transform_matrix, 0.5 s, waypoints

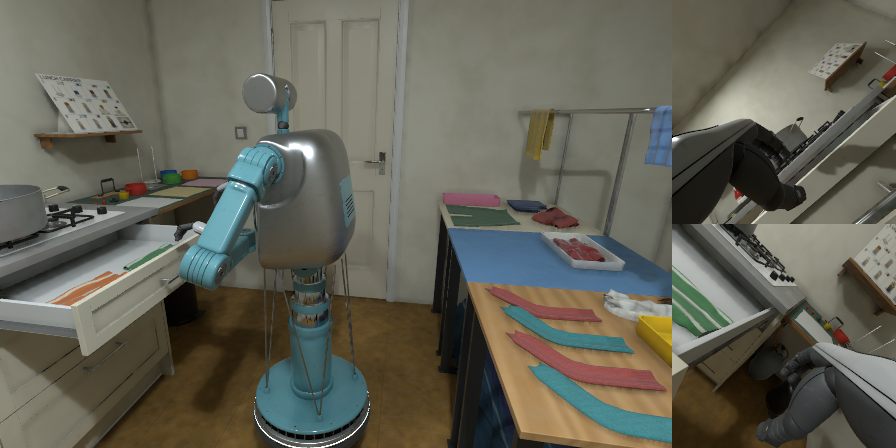R 501 -328 908, 6 0 -100, 100 3 6, 70, tips 15 5 124, 21 89 126, 4 89 125. L 380 162 904, 81 3 -59, -59 -2 -81, 42, tips 15 -18 125, 21 -75 126, 4 -75 125. Base. Camera -357 1182 1322, 20 -94 -29, -98 -21 0
right matrix: -0.033 0.998 0.062 0.501 0.999 0.033 0.000 -0.328 -0.002 0.062 -0.998 0.908; gripper: 0.070; thumb: 0.015 0.005 0.124; index: 0.021 0.089 0.126; middle: 0.004 0.089 0.125
left matrix: 0.039 -0.589 0.807 0.380 -0.999 -0.021 0.033 0.162 -0.002 -0.808 -0.589 0.904; gripper: 0.042; thumb: 0.015 -0.018 0.125; index: 0.021 -0.075 0.126; middle: 0.004 -0.075 0.125
base: 0.000 0.000 0.000

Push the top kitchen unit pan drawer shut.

right thumb: 0.015 0.004 0.124
left matrix: 0.035 -0.498 0.867 0.369 -0.999 -0.020 0.028 0.162 0.003 -0.867 -0.498 0.901; thumb: 0.015 -0.019 0.124
